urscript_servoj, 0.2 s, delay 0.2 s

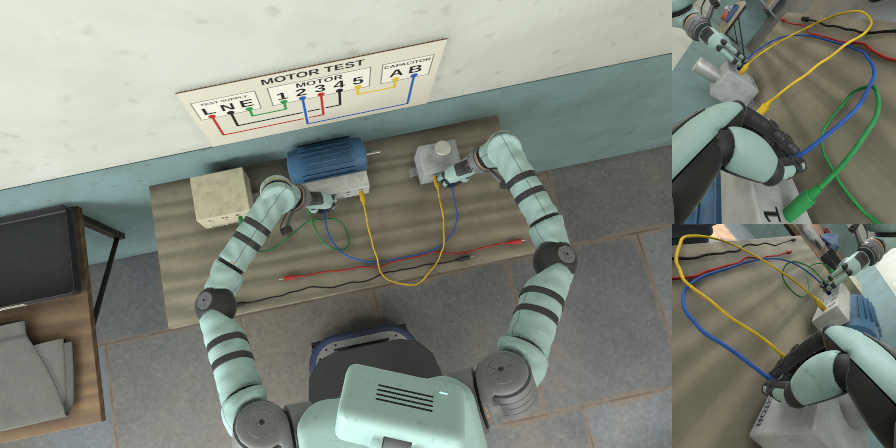R joints 56 53 -47 58 138 -93 -58, 541 -306 65, 0 1 -100, -1 100 1, 4, tips 17 31 105, 17 47 105, 3 49 106. L joints 64 29 -54 66 114 -76 -32, 540 36 66, 0 0 -100, 0 100 0, 5, tips 16 -30 104, 18 -46 105, 4 -49 105. Torso joints 278. Base. Camera 196 33 1485, 21 -1 -98, -20 -98 -3
servoj([0.9715, 0.9295, -0.8283, 1.0043, 2.4059, -1.6291, -1.0164]) # right
rq_move(241) # right
set_thumb([0.017, 0.031, 0.105]) # right
set_index([0.017, 0.047, 0.105]) # right
set_middle([0.003, 0.049, 0.106]) # right
servoj([1.1203, 0.5131, -0.9397, 1.1543, 1.9867, -1.3316, -0.5655]) # left
rq_move(240) # left
set_thumb([0.016, -0.030, 0.104]) # left
set_index([0.018, -0.046, 0.105]) # left
set_middle([0.004, -0.049, 0.105]) # left
set_torso([0.278])
set_base([0.000, 0.000, 0.0000])

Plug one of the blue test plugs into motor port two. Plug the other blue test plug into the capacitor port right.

servoj([0.9654, 0.9376, -0.8265, 1.0203, 2.4059, -1.6254, -1.0120]) # right
rq_move(231) # right
set_thumb([0.017, 0.030, 0.104]) # right
set_index([0.017, 0.049, 0.105]) # right
set_middle([0.003, 0.051, 0.106]) # right
servoj([1.1176, 0.5190, -0.9411, 1.1699, 1.9834, -1.3298, -0.5563]) # left
rq_move(178) # left
set_thumb([0.012, -0.020, 0.104]) # left
set_index([0.018, -0.058, 0.105]) # left
set_middle([0.004, -0.058, 0.105]) # left
set_base([0.000, 0.000, 0.0002])
